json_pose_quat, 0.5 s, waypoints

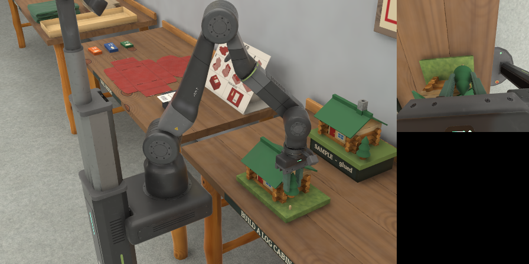R 373 -277 123, -1 0 -100, -100 -3 1, 35. Base. Camera -432 -1228 1036, 39 77 -50, 88 -47 -4
{"arm": {"position": [0.373, -0.277, 0.123], "rotation": [0.002, 0.719, -0.695, -0.004], "gripper": 0.035}, "base": [0.000, 0.000, 0.000]}

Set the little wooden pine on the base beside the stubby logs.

{"arm": {"position": [0.373, -0.277, 0.092], "rotation": [0.002, 0.719, -0.695, -0.002], "gripper": 0.000}}
